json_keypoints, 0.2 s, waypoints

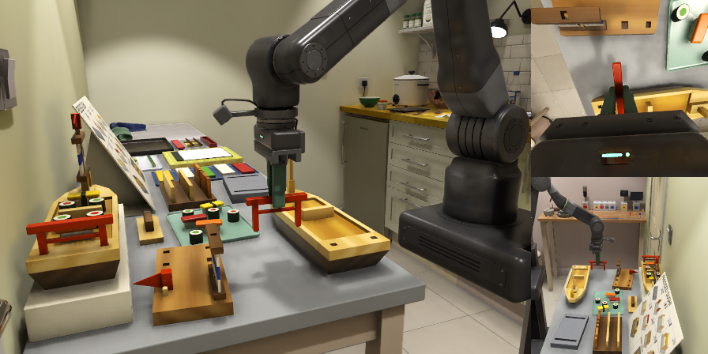R 79 478 125, 1 1 -100, 99 -16 1, 12. Base. Camera -535 784 337, 88 -41 -25, -43 -90 -3
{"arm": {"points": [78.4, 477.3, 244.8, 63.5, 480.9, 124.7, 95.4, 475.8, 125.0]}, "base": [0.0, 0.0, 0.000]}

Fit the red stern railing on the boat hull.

{"arm": {"points": [46.9, 432.8, 250.4, 37.0, 434.6, 130.4, 56.8, 431.7, 130.4]}, "base": [-0.2, 0.0, 0.000]}
